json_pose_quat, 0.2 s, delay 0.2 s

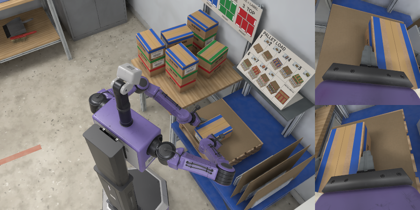R 505 -341 61, 80 -7 -60, -18 -97 -14, 0. L 561 -190 59, 66 -46 -60, -49 -86 13, 0. Base. Camera -465 -655 1705, 45 39 -80, 64 -77 -2
{"right": {"position": [0.505, -0.341, 0.061], "rotation": [0.020, -0.886, 0.113, -0.449], "gripper": 0.000}, "left": {"position": [0.561, -0.190, 0.059], "rotation": [0.168, 0.872, -0.200, 0.414], "gripper": 0.000}, "base": [0.000, 0.000, 0.000]}

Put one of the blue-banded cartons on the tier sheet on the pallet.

{"right": {"position": [0.503, -0.345, 0.064], "rotation": [0.033, -0.887, 0.103, -0.449]}, "left": {"position": [0.558, -0.188, 0.063], "rotation": [0.183, 0.869, -0.208, 0.411]}}
